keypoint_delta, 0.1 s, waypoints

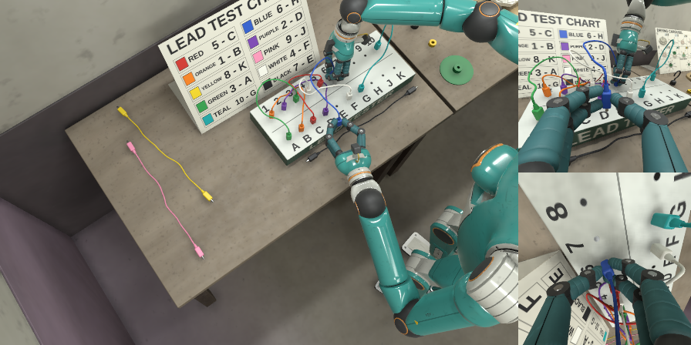R 197 1279 727, -13 97 -20, 37 -14 -92, 1, tips 0 -9 144, 12 13 147, -12 4 146. L 203 1225 543, -25 15 96, 97 0 25, 9, tips 0 16 145, 12 -10 146, -12 -9 146. Base. Camera 1351, 0 95 32, 100 0 0

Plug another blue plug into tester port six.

R501508500502499496498501504t500513494i500481492m500496498 L500499500492500499508500503t500489496i500509496m500508497 B500500500
